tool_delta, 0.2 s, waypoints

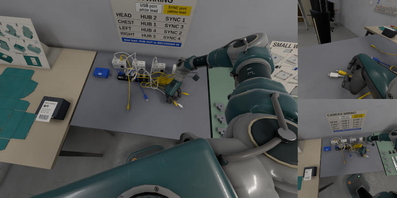R 154 724 312, 23 90 -37, -84 -1 -54, 7, tips 17 31 107, 18 64 107, 6 43 74, -10 40 66, -22 39 60. Base. Head -18 65. Camera 742, 0 91 41, 100 0 0

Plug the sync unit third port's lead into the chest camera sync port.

R499500513500501500499t500499499i499500500m501500500r500500500l501500499 B500500500
